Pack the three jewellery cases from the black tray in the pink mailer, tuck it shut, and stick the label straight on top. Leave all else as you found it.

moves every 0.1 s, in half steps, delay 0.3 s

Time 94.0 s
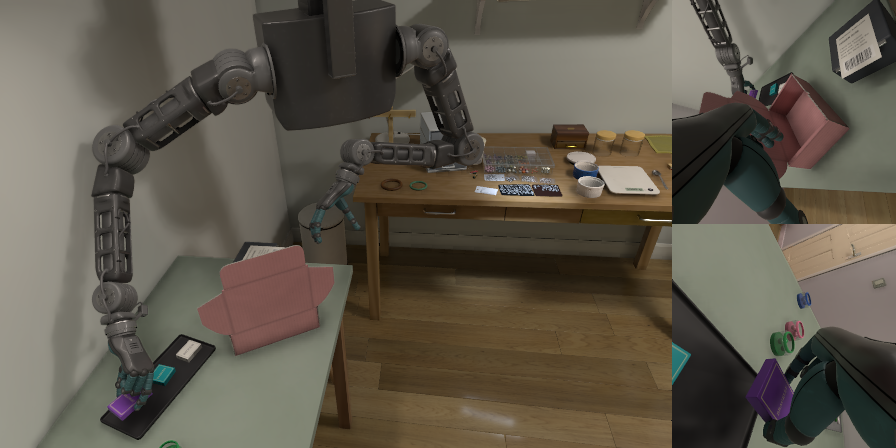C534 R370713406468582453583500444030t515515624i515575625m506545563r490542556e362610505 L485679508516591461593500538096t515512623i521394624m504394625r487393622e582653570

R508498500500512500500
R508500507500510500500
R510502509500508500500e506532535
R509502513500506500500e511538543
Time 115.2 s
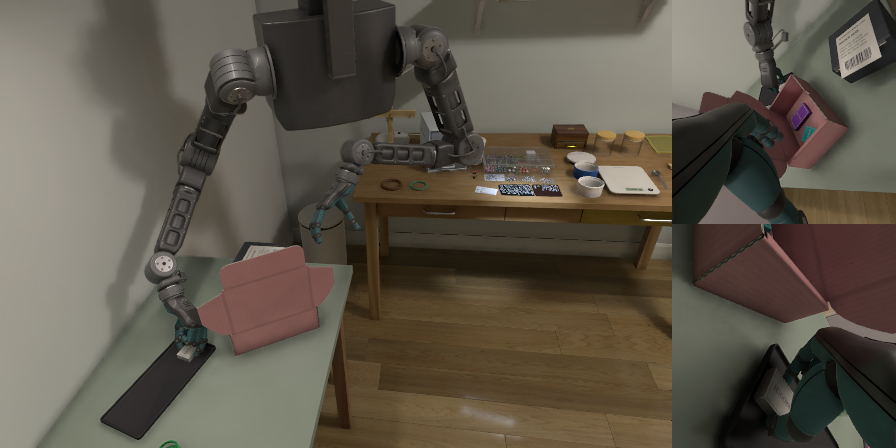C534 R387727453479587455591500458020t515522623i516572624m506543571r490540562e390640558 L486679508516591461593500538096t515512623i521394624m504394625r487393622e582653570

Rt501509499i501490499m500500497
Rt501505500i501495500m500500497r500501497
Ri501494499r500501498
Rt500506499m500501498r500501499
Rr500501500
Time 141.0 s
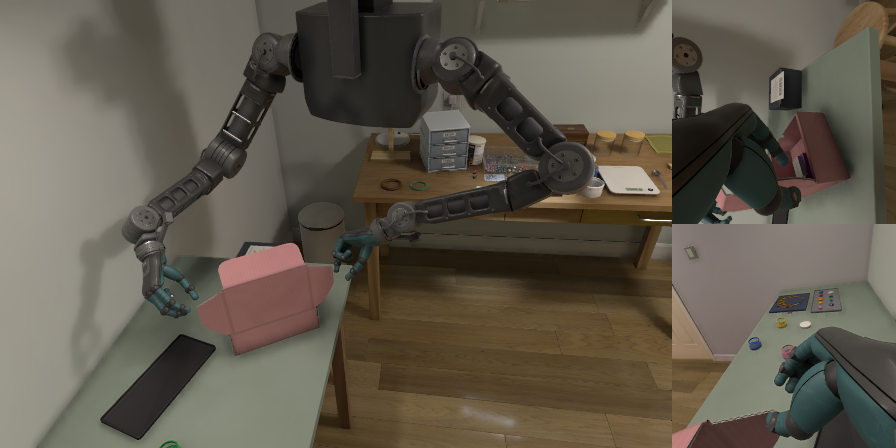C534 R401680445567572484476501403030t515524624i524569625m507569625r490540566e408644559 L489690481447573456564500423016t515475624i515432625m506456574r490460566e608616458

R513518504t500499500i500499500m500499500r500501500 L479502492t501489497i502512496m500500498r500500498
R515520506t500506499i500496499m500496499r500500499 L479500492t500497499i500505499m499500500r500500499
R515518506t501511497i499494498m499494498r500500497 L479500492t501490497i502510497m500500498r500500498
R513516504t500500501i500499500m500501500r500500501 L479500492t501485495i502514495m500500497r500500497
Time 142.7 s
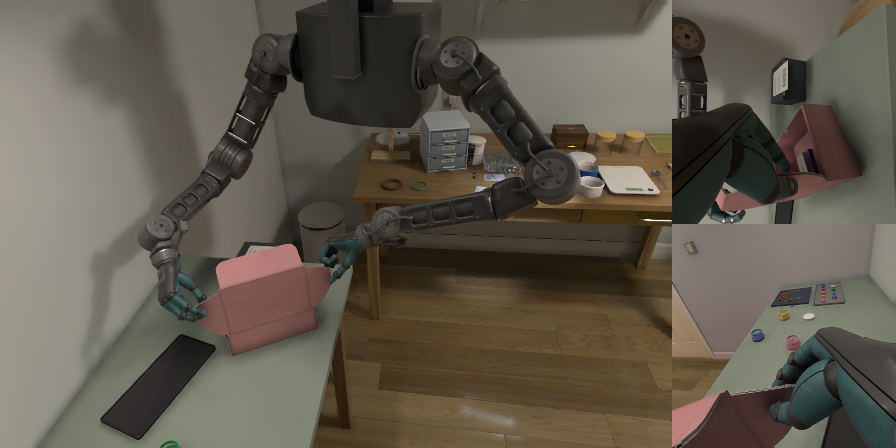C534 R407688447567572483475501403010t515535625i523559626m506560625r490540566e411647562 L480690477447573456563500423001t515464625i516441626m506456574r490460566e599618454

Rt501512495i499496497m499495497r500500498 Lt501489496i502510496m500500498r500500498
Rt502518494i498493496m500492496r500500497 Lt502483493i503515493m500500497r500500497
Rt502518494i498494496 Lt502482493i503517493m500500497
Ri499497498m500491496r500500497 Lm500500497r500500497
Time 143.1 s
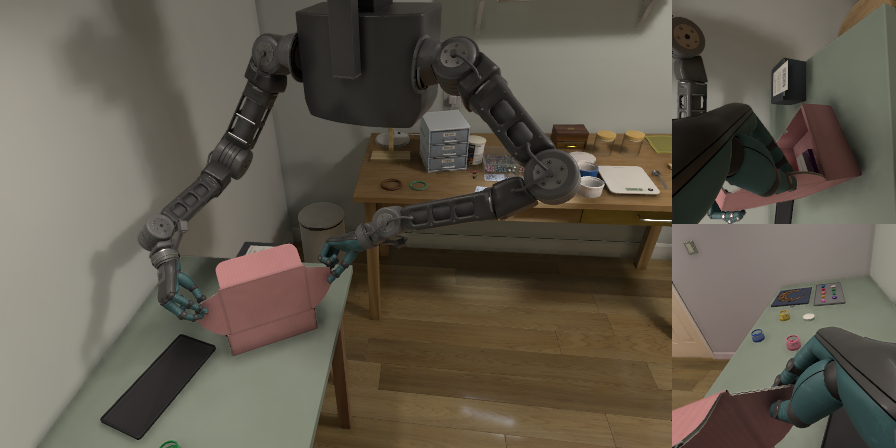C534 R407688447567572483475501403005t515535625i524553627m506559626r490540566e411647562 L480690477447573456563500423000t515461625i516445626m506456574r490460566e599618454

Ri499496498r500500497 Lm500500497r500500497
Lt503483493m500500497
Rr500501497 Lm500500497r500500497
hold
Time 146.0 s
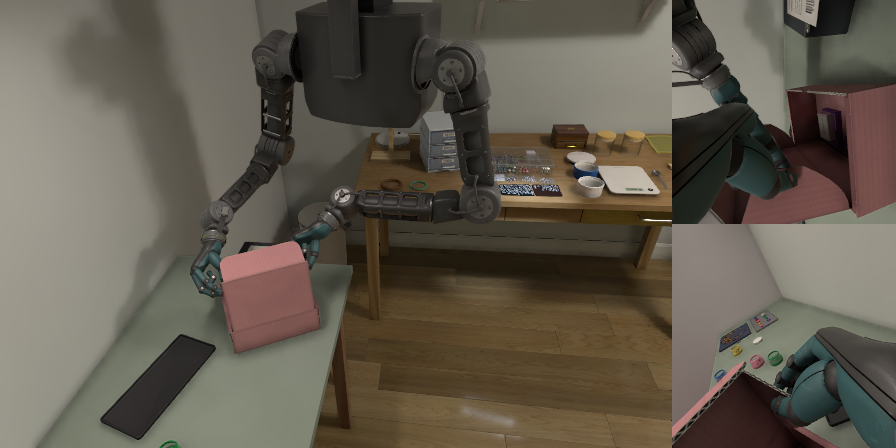C534 R414690465556551435424500434000t516540624i523554625m505553623r490543555e440655595 L462693486489552415599500487000t517459624i516445626m506455562r490458556e579656499

R504512509495498494500 L494508505493502502500
R499520518492496491500t498514494 L491514508487502500500
R497526524491496489500 L490518512485502502500
R497530526489498488500i499492496m500498499 L491522516482502503500
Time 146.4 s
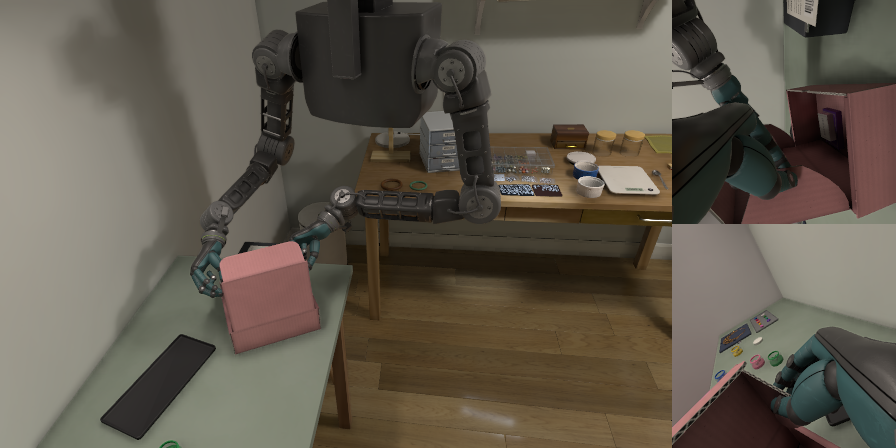C534 R414690466557550434424500435000t516540624i523555626m505553623r490543555e439655596 L462693486489551414599500487000t517459624i516445626m506455562r490457556e579656499

R497532524487498488500i498490496 L495526517482504503500
R496536522489496488500 L495526517482504503500t498485494i503518492
R494536519489496488500 L496526515484504504500
R495538517488496490500 L496526513484506504500
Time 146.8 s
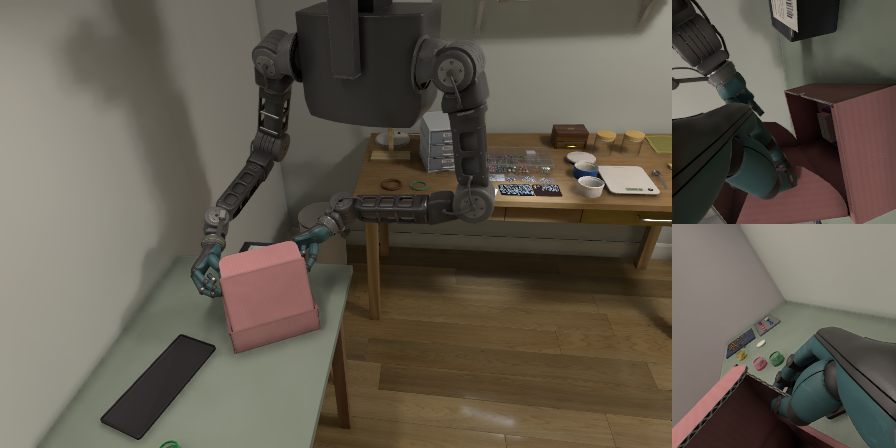C534 R412694470560540431424500434000t516540624i524555625m506554624r490543555e436653599 L460697489489540409599500487000t517459624i516445626m506455562r490457556e576657502

R494542515490496491500 L499528512485506502500
R497536510492496491500t497515494i498492497m500498499 L500524508487506500500
R498526506495496494500i499493497e494504484 L499516504491504502500
R503518505499496498500e487500496 Lt502486495
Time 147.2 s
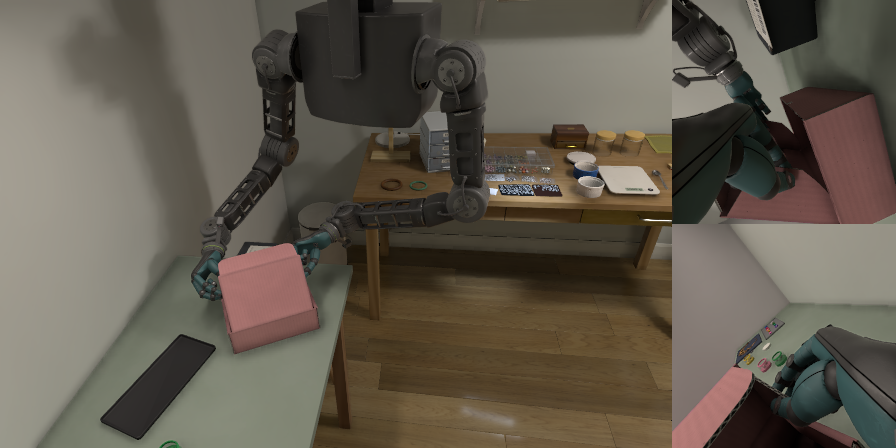C534 R410699474564530429425500433000t516539624i523554625m506554623r490543555e443655595 L460701492486530406599500486000t514458624i516445626m506455562r490457556e573658504

R503512503
L498500499500502500500
L498500499
R500500500500500500500
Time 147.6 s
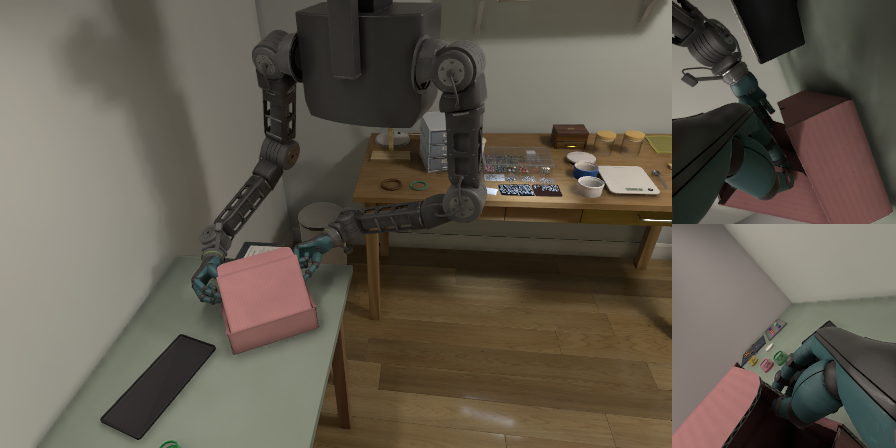C534 R408703475566522428426501433000t515540624i524555625m506554624r490543555e443656591 L460705493484523404599500484000t513458623i516445626m506455562r490457556e571658504

hold
Rt498514495i497490497 Lt503486495
hold
R500500500500500500500
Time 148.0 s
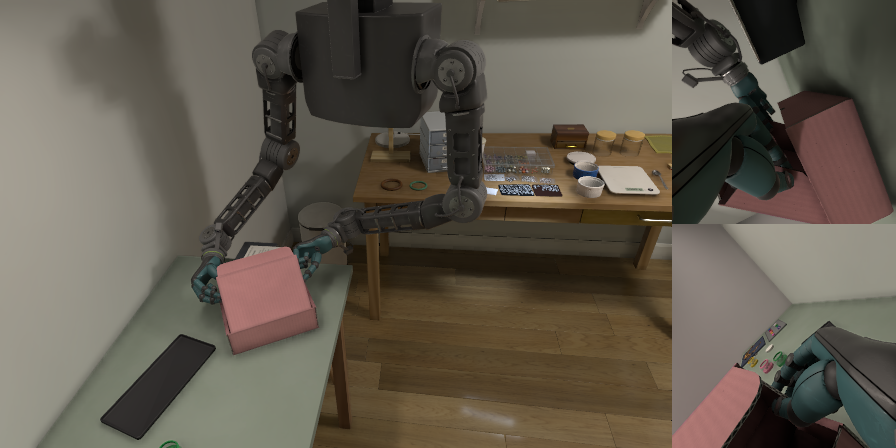C534 R408703475565522428426501433000t515540624i525554625m506554624r490543555e443657591 L460705493484523404599500484000t513458623i516445626m506455562r490457556e571658504

Rt499515494i498492497
hold
Ri498491496
Lt504487495i503519492
Rt499507498i499496499m500499500
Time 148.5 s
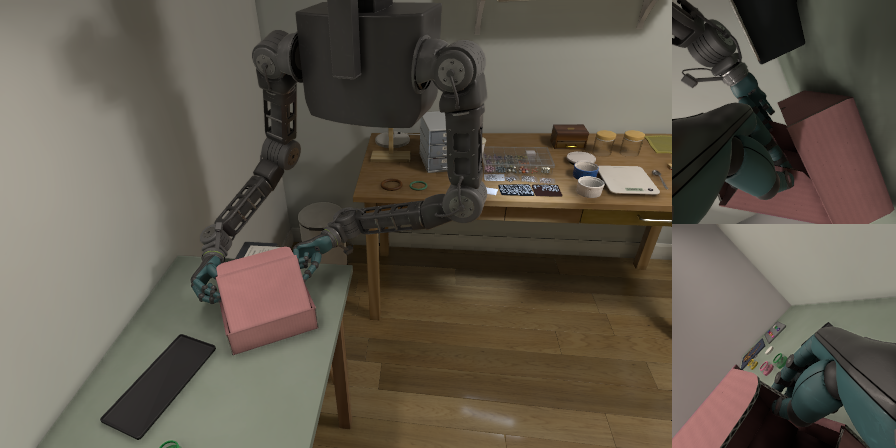C534 R408702475565521427425501434000t514539624i524554625m506554624r490543555e444657591 L460705493484523404599500484000t514458623i516445626m506455562r490457556e571658504

Rt500499500i500501500m500501500
Rt500498500i500503500m500503500
Rt500496500i500504500m500504500
Rt500489500i500512500m500512501r500499503 Li497520491
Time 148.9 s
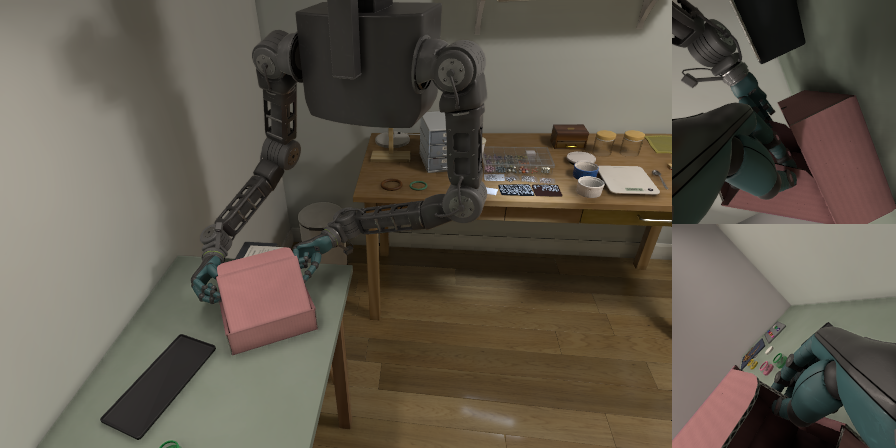C534 R408702475565521427425501434001t514538624i524554625m506554624r490543555e444657591 L460705493484523404599500484000t517458624i523445626m506455562r490457556e571658504

Rt500488500i500514500m500512501r500499505
Ri500510500r500499505
Rr500499506 Lt505486495i503518492
Rr500499505
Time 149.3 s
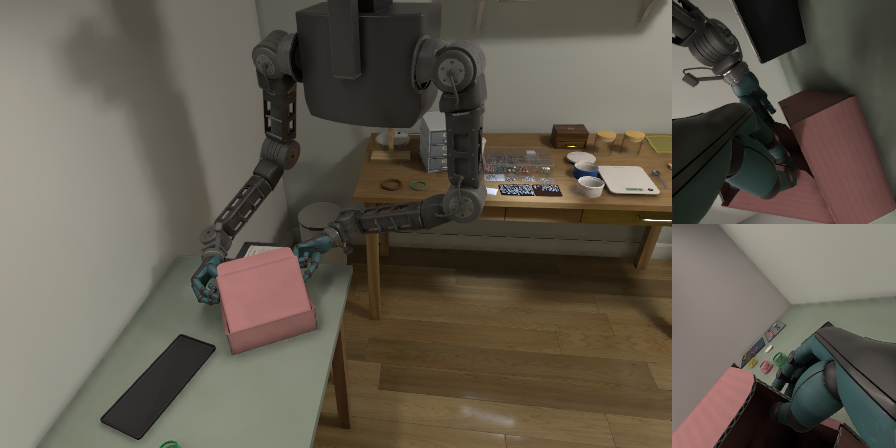C534 R408703475565522427425501434017t515531624i524562625m506562624r490542557e444657591 L460705493484523404599500484000t515458624i517445626m506455562r490457556e571658504

Rr500499504
R498500506500498500500m500501500r500499503
R496502513501496502500
R493502525503496503500 L500502500
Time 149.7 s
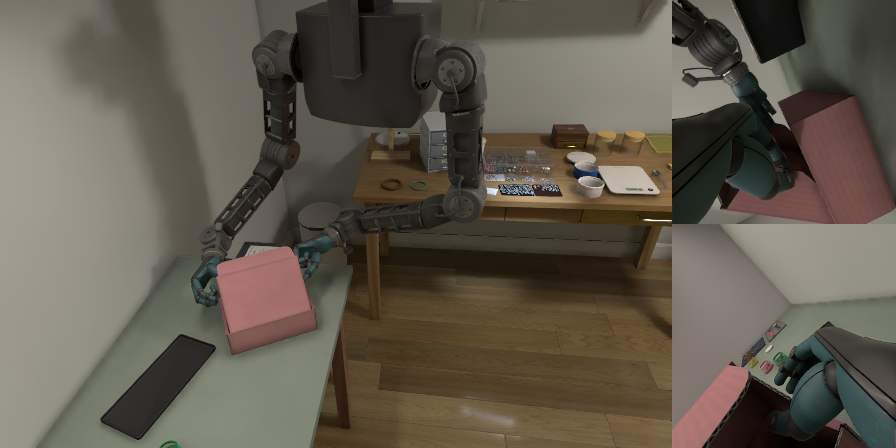C534 R408703475565522427425501433029t515525624i524569625m506568625r490541564e444657591 L460705493484523404599500484000t514458624i516445626m506455562r490457556e571658504

R488500534501498502500
R483498545498498506500
R477496550497496512500
R476494553496494520500
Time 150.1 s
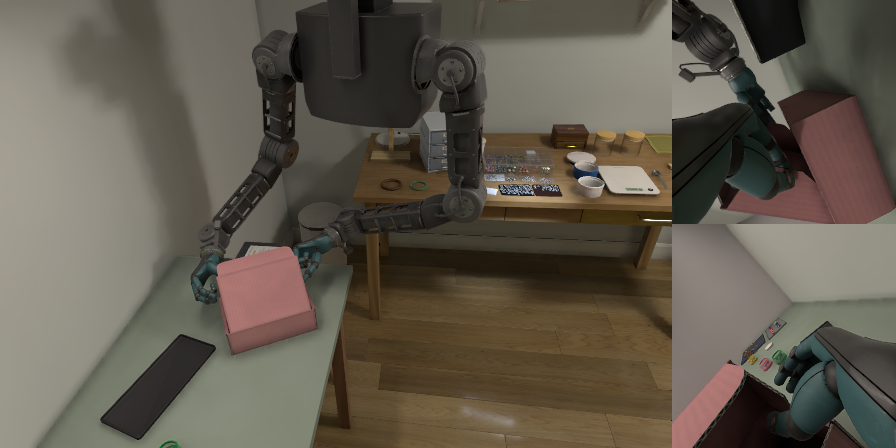C534 R407703478566523429427501432030t515524624i524569625m506569625r490540566e442656593 L460705493484523404599500484000t514458624i516445626m506455562r490457556e571658504

R480490555496492528500
R490490557495490532500
R501488561492490533500
R515484556492490535500
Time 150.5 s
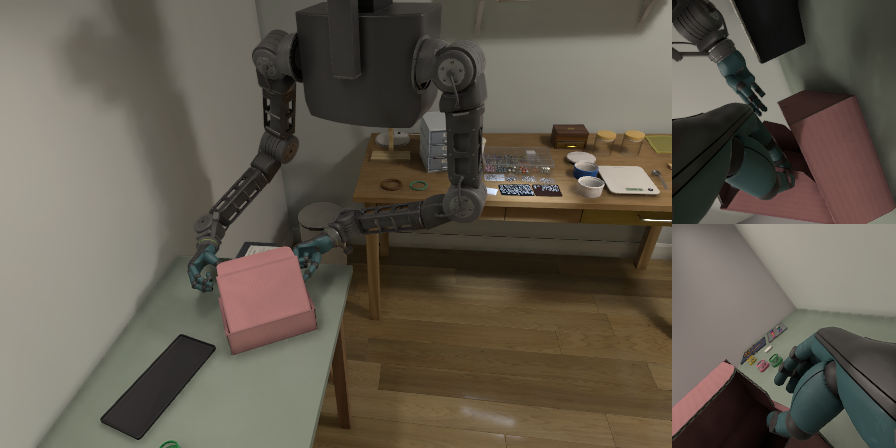C534 R402702490566530431430491429030t515524624i524569625m506569625r490540566e442654599 L460705493484523404599500483000t514458624i516445626m506455562r490457556e571658504

R525482551494490534500
R531478542494490534500
R533476537492490533500e529482538 Lt506486496i503519492
R534476527492488533500
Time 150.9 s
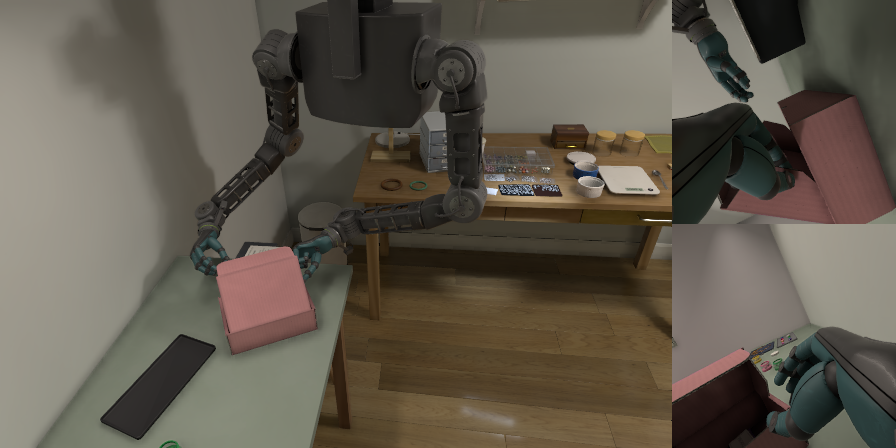C534 R404699502561543434441470425030t515524624i524569625m506569625r490540566e446652607 L460705493484523404599500483000t514458624i516445626m506455562r490457556e571658504

R532476520494488536500
R530476511494490536500 Lt502487495i497521490
R530476505492490533500e509482528
R530476498492490533500e498480529
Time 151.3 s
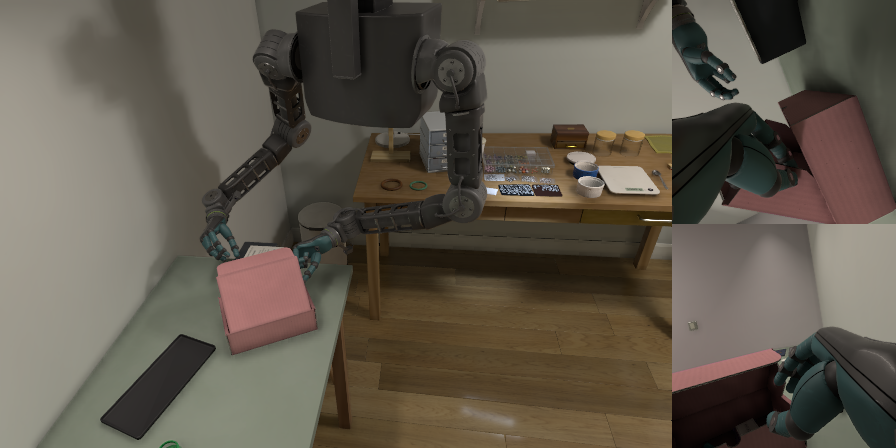C534 R410695509555554436454455423030t515524624i524569625m506569625r490540566e452648615 L460705493484523404599500483000t518458624i523445626m506455562r490457556e571658504

R528478496492490533500e505486520 Lt505487495i502520491
R532482489492490533500
R532484482494488534500 Lt507486495i504518492
R531486478494490536500
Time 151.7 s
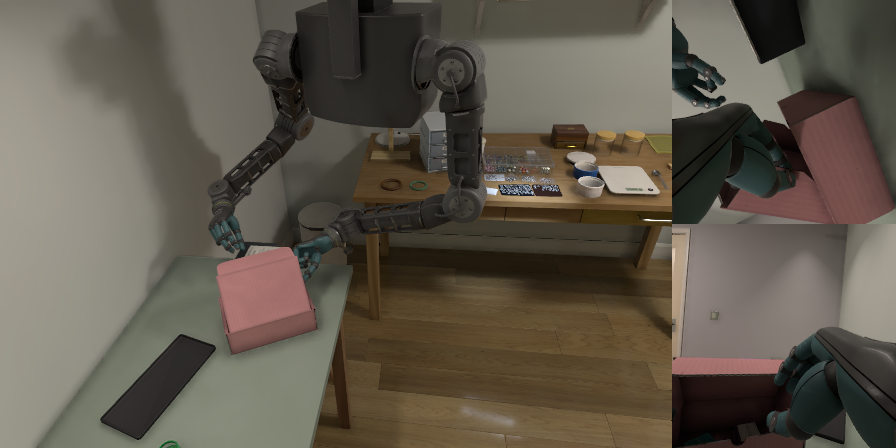C534 R416690511542565437477441423030t515524624i524569625m506569625r490540566e455644620 L460705493484523404599500484000t515458624i517445626m506455562r490457556e571658504

R533488474494490536500e503498503
R534492470493490531500e495498503
R530496469494490529500e488500499
R525504472496494522500e488504497
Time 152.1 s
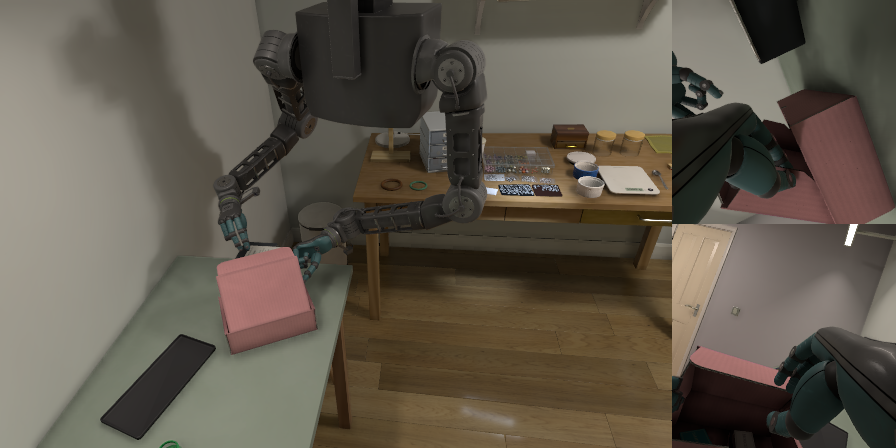C534 R423687506529572437500434425030t515524624i524569625m506569625r490540566e458643622 L460705493484523404599500484000t515458624i518445626m506455562r490457556e571658504

R516514480498496514500
R510516488
R504512493499500502500
R501508498
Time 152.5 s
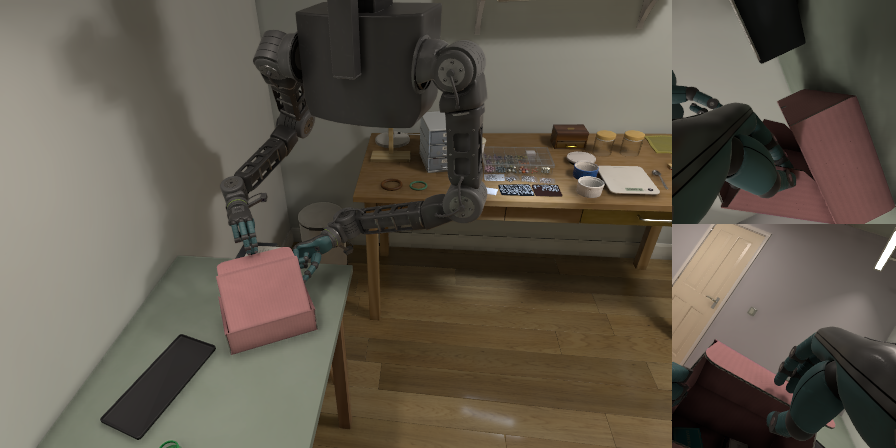C534 R429687500518574436517433428030t515524624i524569625m506569625r490540566e456643622 L460705493484523404599500484000t516458624i518445626m506455562r490457556e571658504

Rm501500501
hold
hold
hold
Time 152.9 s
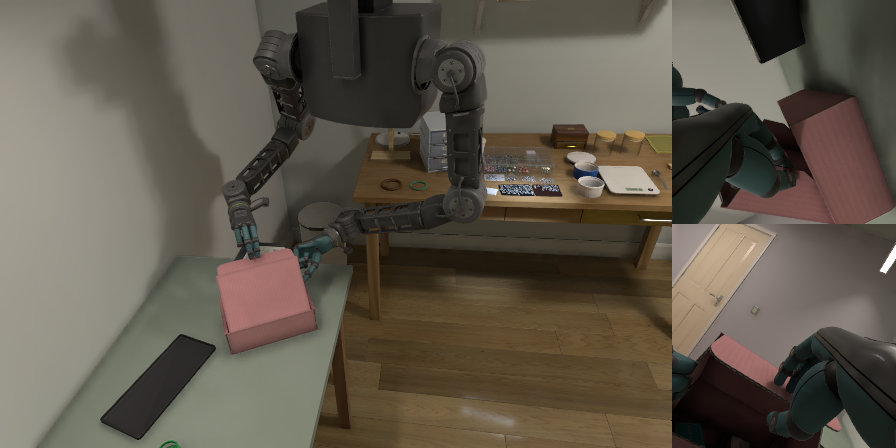C534 R429689499517575436519433428030t515524624i524569625m506570625r490540566e456644620 L460705493484523404599500484000t516458624i518445626m506455562r490457556e571658504

R498506499500496500500 Lt504491497i501513495
R499510498500492500500 Lt501498499i500503499
R499512498500492500500 Lt500502500i500499500
R498510499500492500500m499500500 L499500502t500504500i500497500
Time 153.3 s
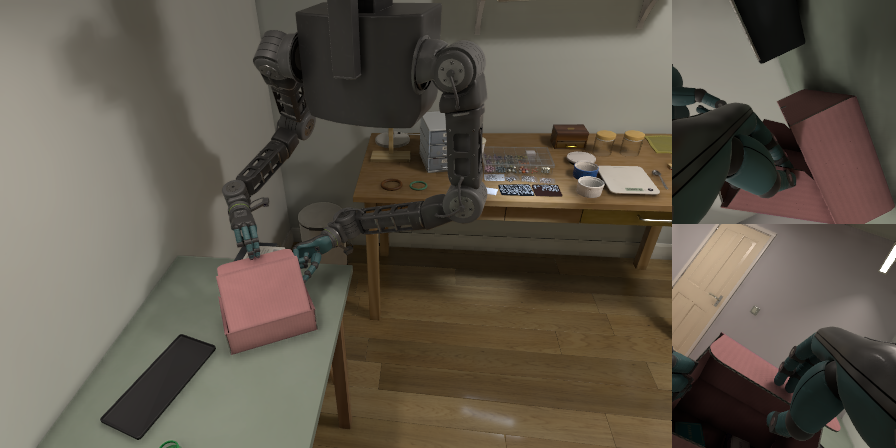C534 R429689499517575436519433428030t515524624i524569625m507570626r490540566e456644620 L460705493484523404599500484000t516458624i518445626m506455562r490457556e571658504

R500508500 L498498508t501508500i500494499m500500501r500501501
L496498515t500511500i498491499m500501505r500502505
L492498527t500508500i498494499m500502507r500503506
R500500500m500498499 L489498536502500501500i498498500m500502507r500502507
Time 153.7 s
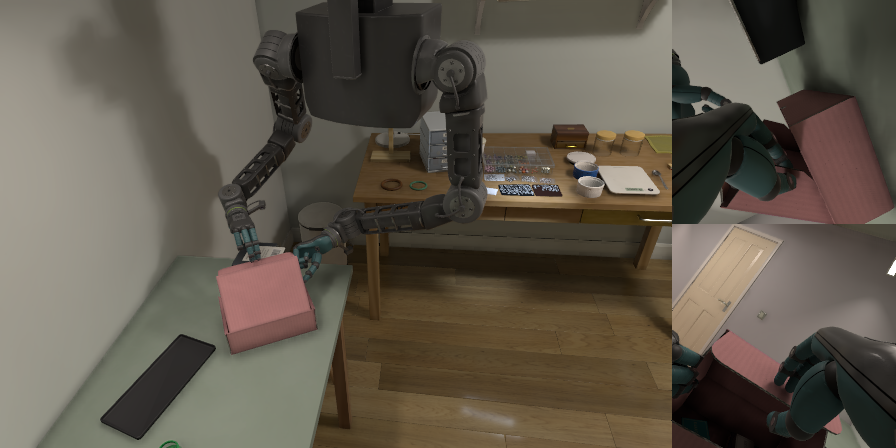C534 R429692499521574437523433430030t515524624i524569625m506570626r490540566e453646618 L460705493484523404599500483000t515461624i518442626m506455562r490457556e571658504

L494494542508502502500t500501500m500502504r500501505
L506492537513502504500m500501503
L520488525523504507500m500500502r500500502
L532486511529504508500m500500502
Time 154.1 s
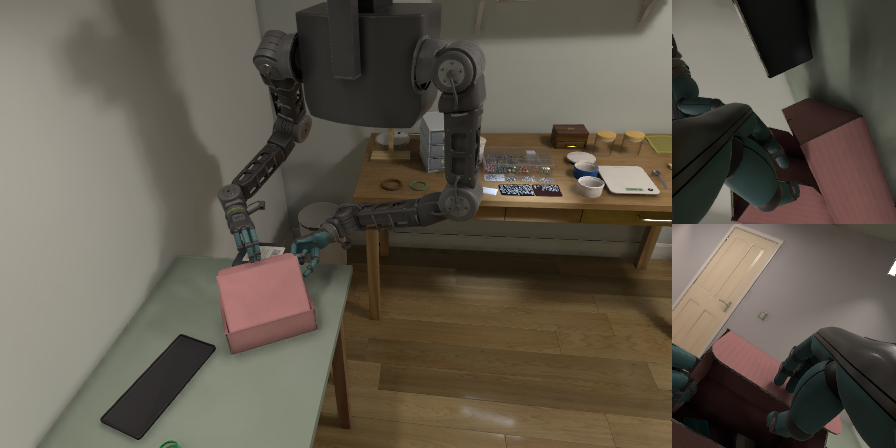C534 R429692499521574437523433429030t515524624i524569625m506570625r490540566e453646618 L458704500483525405599501483009t515470624i516435625m506457570r490460563e569659507

L545482494533506510500m500499502
L550478477534506512500
Rm501499501 L552476457534506512500
Rm501500501 L550476442534504512500m500499501e573460434
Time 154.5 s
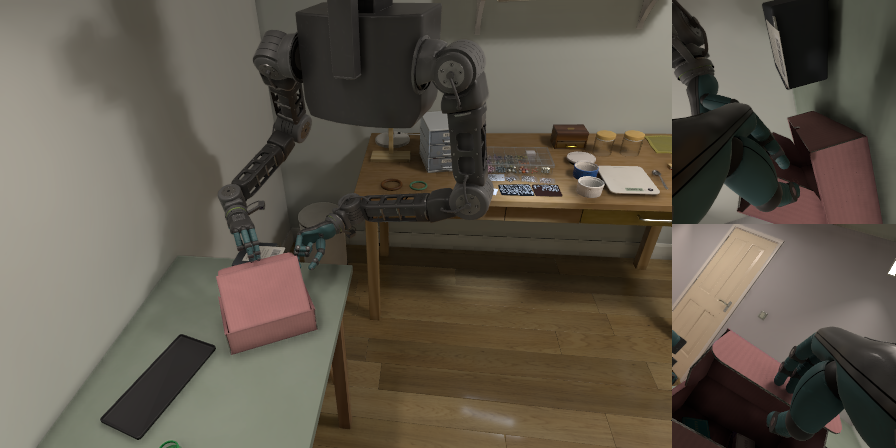C534 R429692499521574437523433429030t515524624i524569625m506569625r490540566e453646618 L462702505480538410598508481008t515470624i516436625m506458572r490460566e576658508

L541474431535504510500m500499501
L528474425533506510500
L511476426532506511500
L493478429534504512500
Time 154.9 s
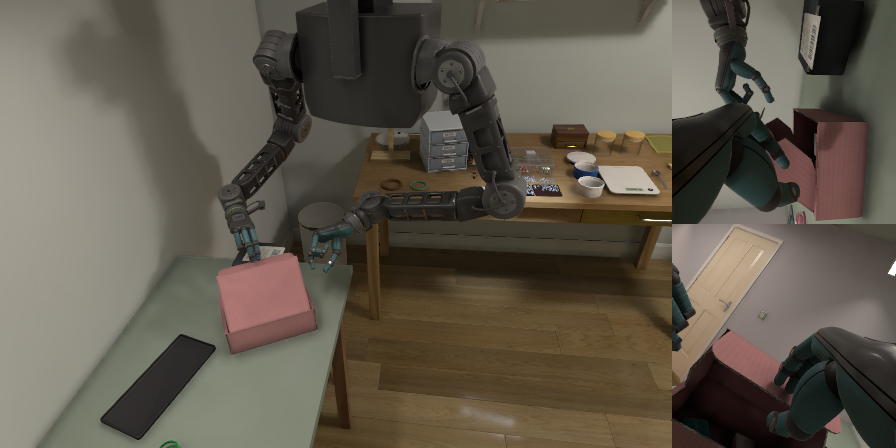C534 R429692499521574437523433429030t515524624i524569625m507568625r490540566e453646618 L474698495471560425595523481009t515470624i516436625m506457573r490460566e592652496

Rm500501500 L472480438534504512500
L455482445535506510500
L439484453535506510500e460490445
Rm499500500 L424486459532504511500e442496448
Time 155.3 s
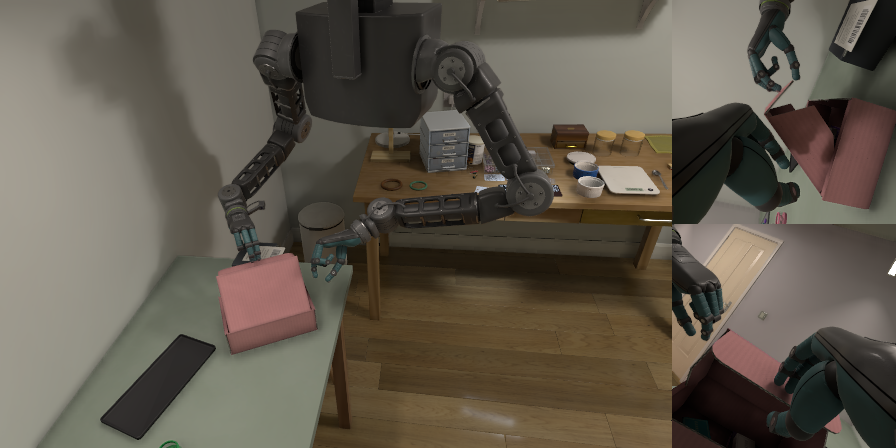C534 R429692499521574437523433429030t515524624i524569625m507569625r490540566e453646618 L474693481462574444592535484009t515470624i516436625m506456574r490460566e601642483

L411490468530504511500
L405494476529504508500
L411498484525504507500
L424502495519504508500
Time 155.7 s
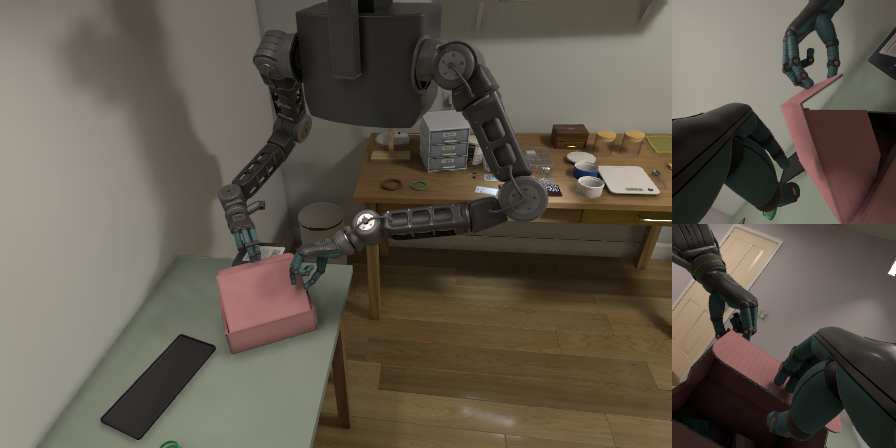C534 R429692499521574437523433429030t515524624i524569625m506570625r490540566e453646618 L459690472454582466588546490009t515470624i516436625m506456574r490460566e593640472

L449508504512502503500
L470510510506500502500
L487508509
L495508509
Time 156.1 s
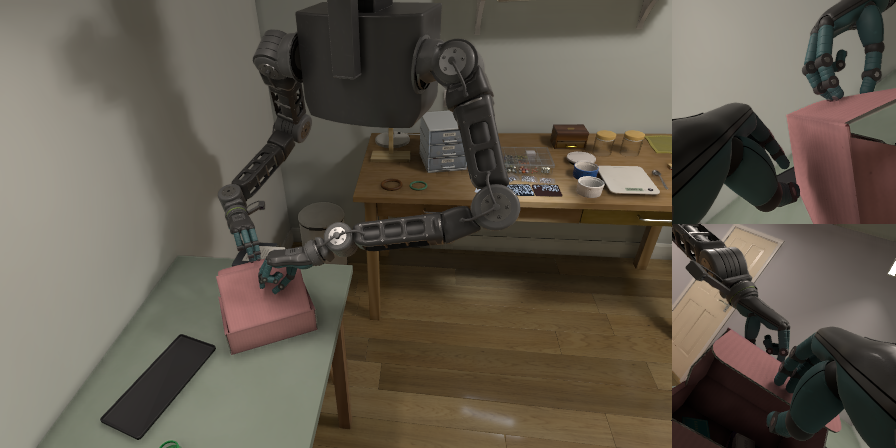C534 R429692499521574437523433429030t515524624i524569625m506570625r490540566e453646618 L441690470448584481585552495009t515470624i516436625m506456574r490460566e577642466

Rm501499500
hold
hold
hold
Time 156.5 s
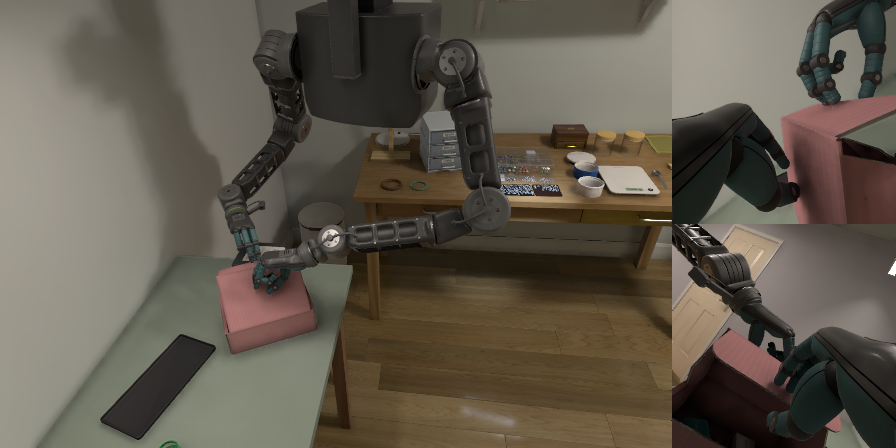C534 R429692499521574437523433429030t515524624i524569625m506570625r490540566e453646618 L438692472448584482585552496009t515470624i516436625m506456574r490460566e573644468

hold
R502502499
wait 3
R502506501m499500500 L499502502
R502510501 L499504504
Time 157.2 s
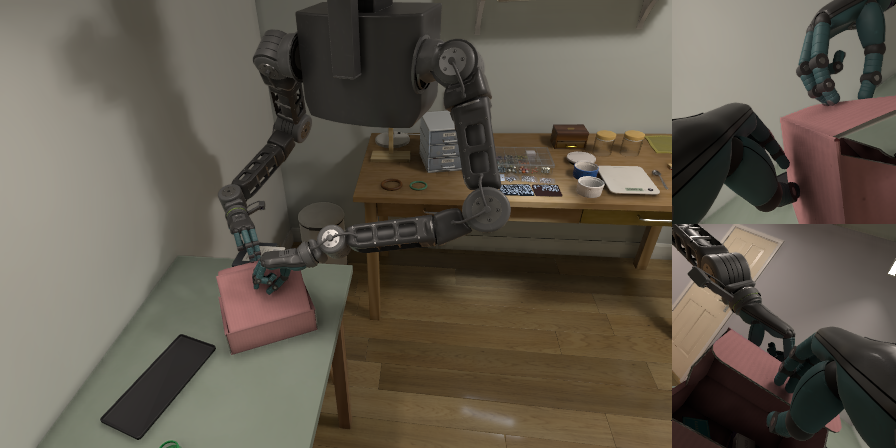C534 R429692498521574437523433429030t515524624i524569625m507569625r490540566e453646618 L438692472448584482585552496009t515470624i516436625m506456574r490460566e573644468

R502516501 L500504508
R499520502 L499506512
R499522502 L499508512
R499524502 L499508512t502500501
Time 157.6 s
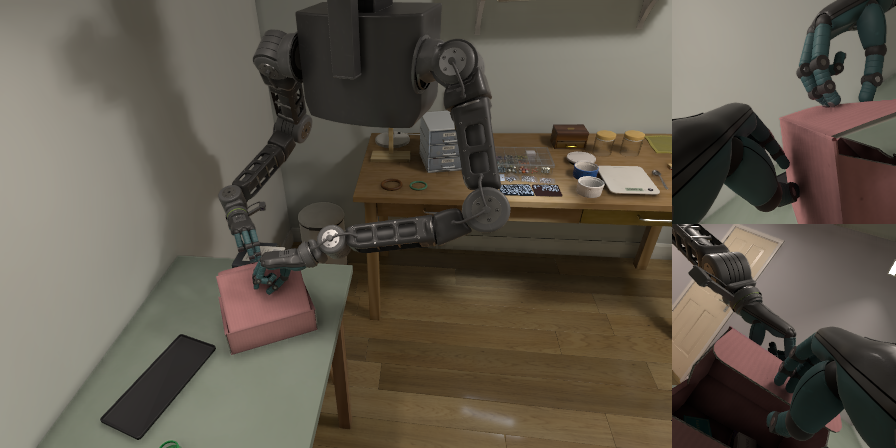C534 R429693499521574437523433429030t515524624i524569625m506570625r490540566e454646618 L438692473448584482585552496009t515470624i516436625m506456574r490460566e572644468

R500524500 L498508514t503500501
R501526498m501501501 L498510514t504500501
R502530492 L496512513
R503534488 L496512513t506501500
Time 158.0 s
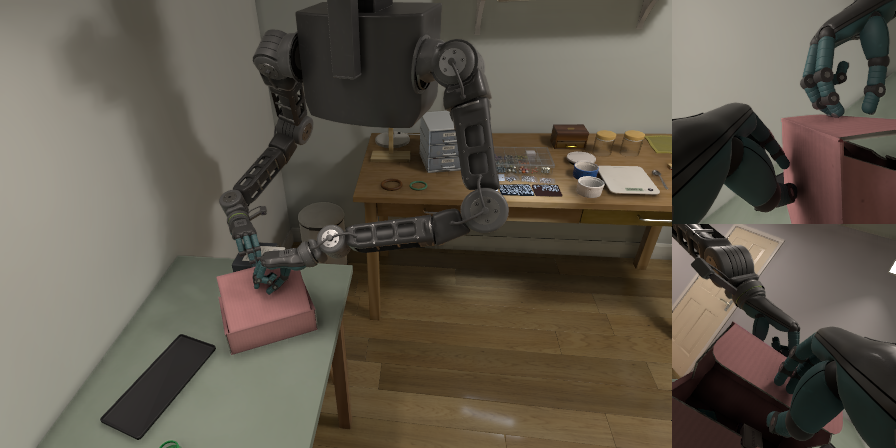C534 R429697499521574437523433429029t515524624i524569625m506568625r490540566e454647616 L438693475448584482585552496008t512470624i516436625m506456574r490460566e572645470

R504528487i500502501e490508485 L497512512t507501500
R505520491i499503501e483504493 L497512512t508501500
R504510495m500503501
Rm500505501 Lt509500501
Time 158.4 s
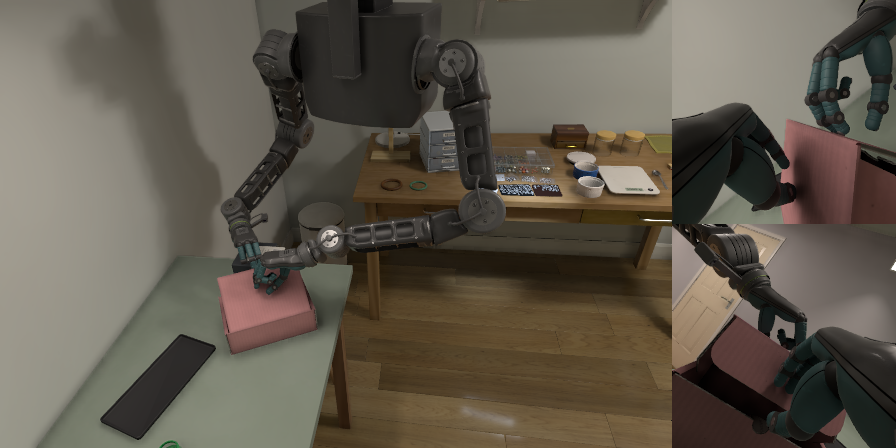C534 R430704498521574437523433429028t515524624i524567625m507568625r490540566e455649612 L437695476448584482585552496008t511469624i516436625m506456574r490460566e571647472

Rm500506501 Lt510500501
Rm500507501 Lt511500501
R501500496i501502501 L500504506
R501502498m500508502 L500506508t511499500
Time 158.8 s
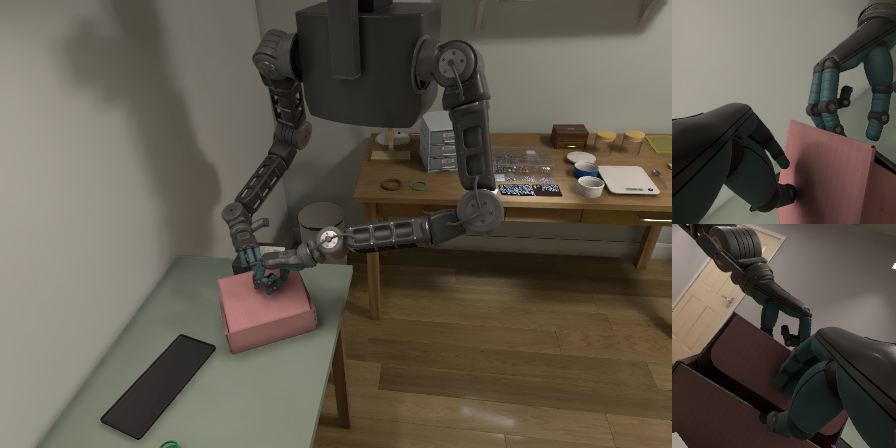C534 R430707497521574437523433429028t515524624i523569625m506566625r490540566e453649612 L437696477448583482585552496009t512470624i516436625m506456574r490460566e571648473

R500504500m500508502 L499510510t512499500
R501506502i501501500m500508502 L499512512
R501508502m500508502 L499514512
R501508502i500500499m500509502 L496514513t513501500
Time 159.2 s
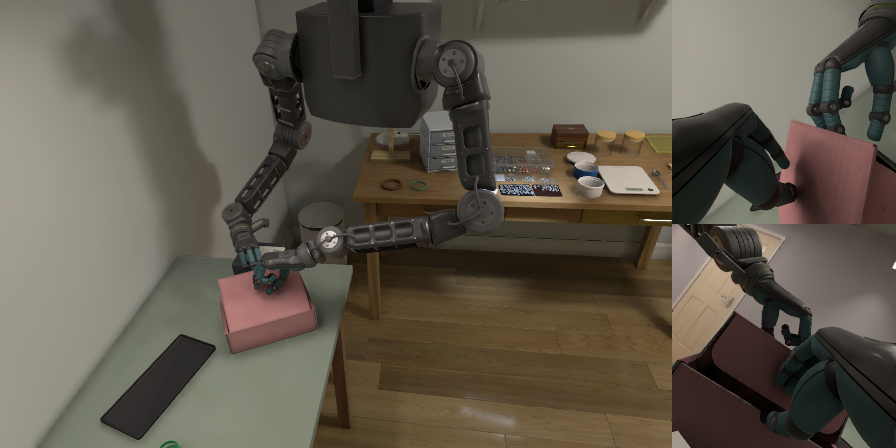C534 R430707497521574437523433429029t515524624i523570626m506567624r490540566e453649612 L437696477448583481585552496008t512470624i516436625m506456574r490460566e571648473

R499506502i500499499 L496516513
R499502504m501510502 L496518513
R499500504i500499500 L498520514t514502501
R499500502 L498518514t514503501
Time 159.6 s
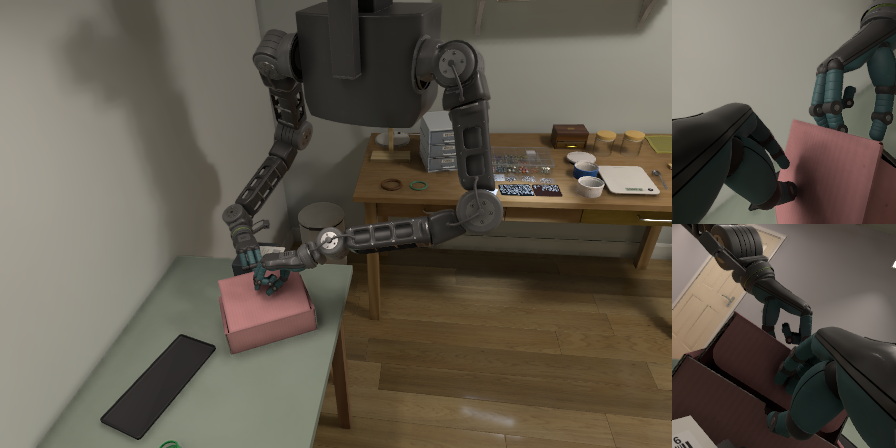C534 R430709499521574437523433429030t515524624i524571626m506567625r490540566e454650611 L437697478448583481585552496007t513468624i516436625m506456574r490460566e571648475

R499498502m501511502 L498518514t514504501
R499492504 L496520513t514505501
R498486506m501512502 L498520514t515505501
R497478512500500500500 L498520514t515505501
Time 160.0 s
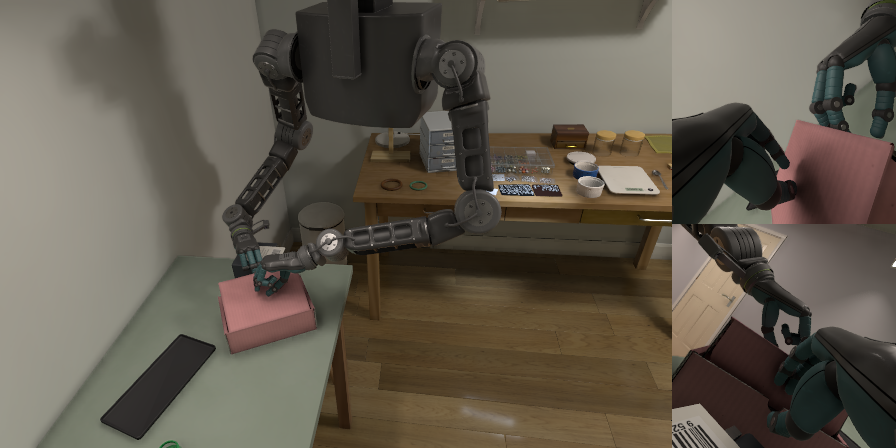C534 R429710500521575437523433429029t515524624i524569625m506567625r490540566e454649612 L437699478448583481585552496006t513467623i516436625m506456574r490460566e570649476

R495470517500504500500m500510502 L499518510t511506501
R495462517500512500500m500498500 L500514506t506506501
R496452507500520500500m499492499e518474539 L501512502t500505501
R498444493500528500500m499491498e515470542 L502514501t497505501
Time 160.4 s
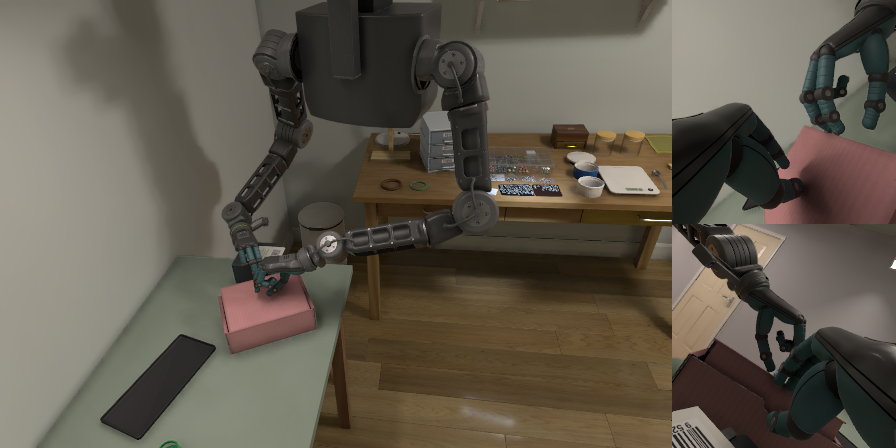C534 R428708502521574436523433429033t515524624i524569625m507576626r490540566e454648614 L436702480448584482585552496007t524468624i516436625m506456574r490460566e570651479

R499442483500534500500e526474533 L501514502t495505502
R499442475500536500500e519478526 L502514501t494505502
R499446475500534500500e506480523 L502514499t493505501
R499458483500524500500 L501514498
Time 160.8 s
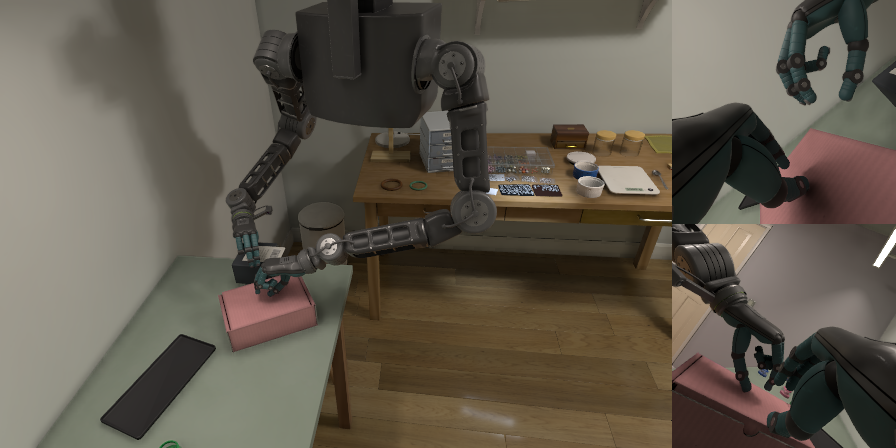C534 R427698503512575434513433427031t515524624i524569625m506571626r490540566e458643622 L436704481448583482585552496008t526470624i516436625m506456574r490460566e569652481

R499474489500516500500 L501516496t493505501
R500486494 L501518496t493506501
L501518496t493508502
Lt495511502
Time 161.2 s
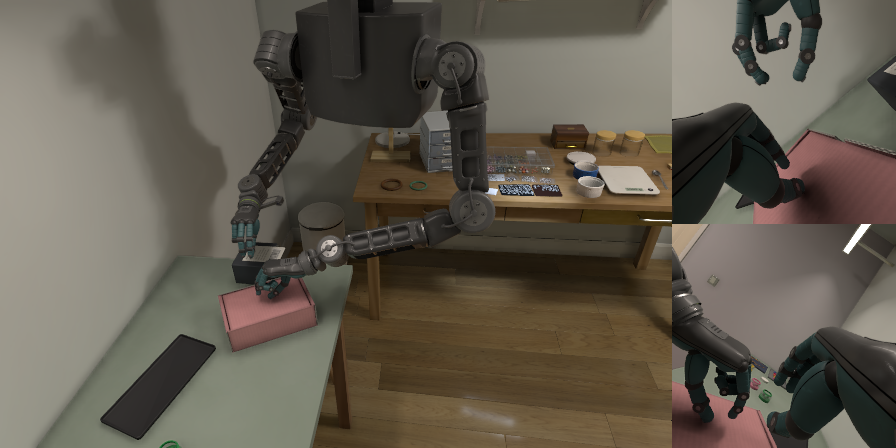C534 R426687499497575434497434425030t515524624i524569625m506570625r490540566e459639627 L436705482448583483585553496008t521469625i516436625m506456574r490460566e569652483

Lt497512502
L502514494t498514503
Lt498515503
Lt498516503
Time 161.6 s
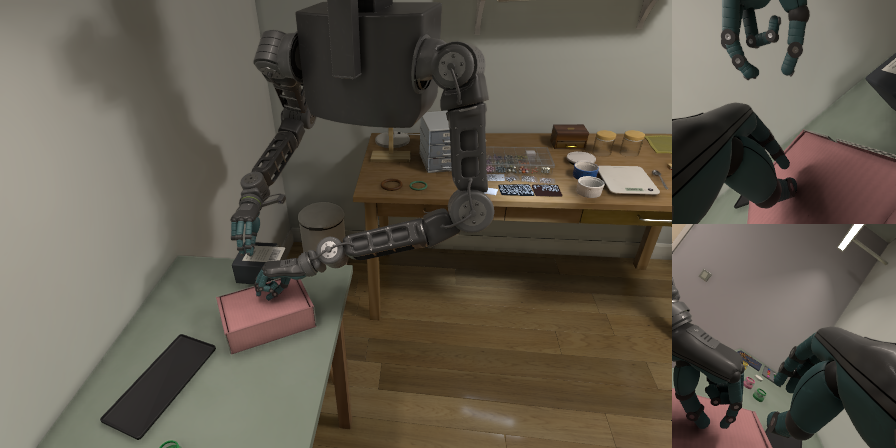C534 R426685498494575434493434425030t515524624i524569625m506570625r490540566e459638627 L436707482448583483585553496003t514464623i516436625m506456574r490460566e569653484

Lt498517503
hold
R498498499 Lt499518503
Lt499519503
Lt499520503
Lt499520503
Lt499521502
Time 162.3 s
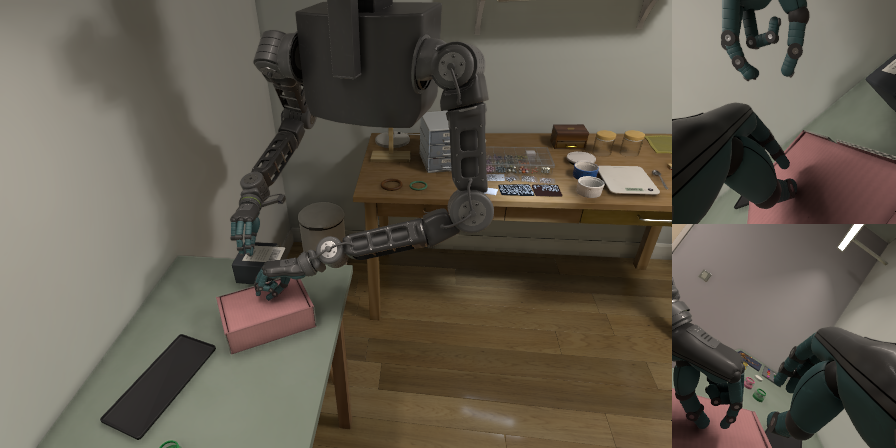C534 R426685498494575434493434426030t515524624i524569625m506569625r490540566e459638627 L435706482447583483585553496004t514465623i516436625m506456574r490460566e569653484

L502514494
L500510494t499521502
L495504494t499521502
L489494495t499519502
L488482492t499517502
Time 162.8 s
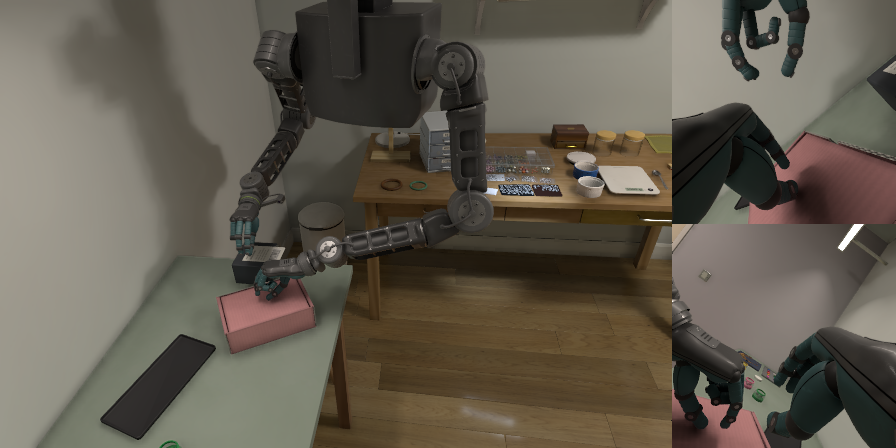C534 R426685498494575434493434426030t515524624i524569625m506569625r490540566e459638627 L435706482447583483585553496007t515468624i516436625m506456574r490460566e568653484

L493470490500498500500t499512501
L508462481500494500500t500501501e512488474
L527458470500488500500t501486499e533488480
L552464459500482500500t501484498e553492497
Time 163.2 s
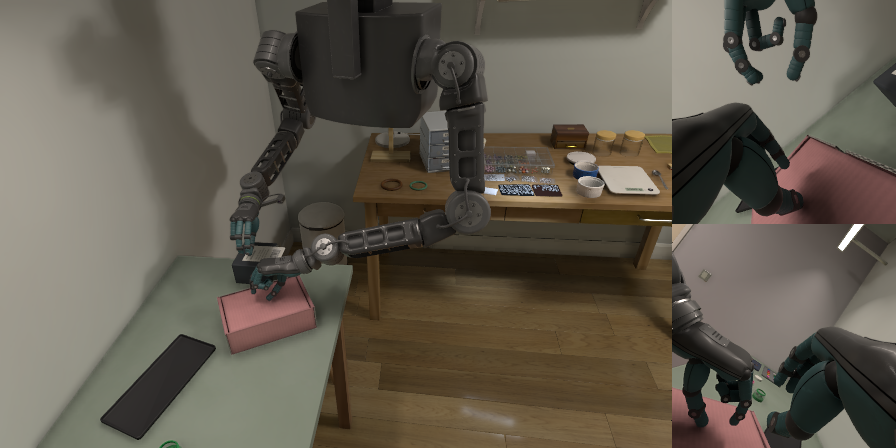C534 R426685498494575434493434426030t515524624i524569625m506570625r490540566e459638627 L433704481448584482585552497022t514483626i516436625m506456574r490460566e566652481

L568476451500478500500t501487498e568496511
L578486446498476499500e571496521
L579488444498474499500t500497500e569494526
L577490441499474502500e565492527
